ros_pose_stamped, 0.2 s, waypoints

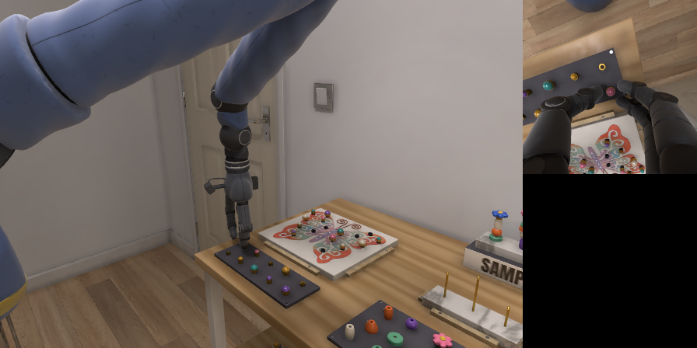R 603 -339 50, 0 0 -100, 73 68 0, 23, tips 0 -23 177, 15 22 178, -15 22 178. Camera -160 -796 512, 84 43 -32, 45 -89 -4
pose: {position: {x: 0.6035, y: -0.3386, z: 0.0502}, orientation: {x: -0.401, y: -0.916, z: -0.002, w: 0.000}}
gripper: {position: 0.0226}
thumb: {thumb_x: 0.0000, thumb_y: -0.0232, thumb_z: 0.1769}
index: {index_x: 0.0152, index_y: 0.0218, index_z: 0.1779}
middle: {middle_x: -0.0152, middle_y: 0.0220, middle_z: 0.1782}

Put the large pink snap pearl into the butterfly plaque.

pose: {position: {x: 0.6036, y: -0.3372, z: 0.0399}, orientation: {x: -0.401, y: -0.916, z: -0.002, w: 0.001}}
gripper: {position: 0.0224}
thumb: {thumb_x: 0.0000, thumb_y: -0.0234, thumb_z: 0.1769}
index: {index_x: 0.0152, index_y: 0.0211, index_z: 0.1780}
middle: {middle_x: -0.0152, middle_y: 0.0221, middle_z: 0.1782}
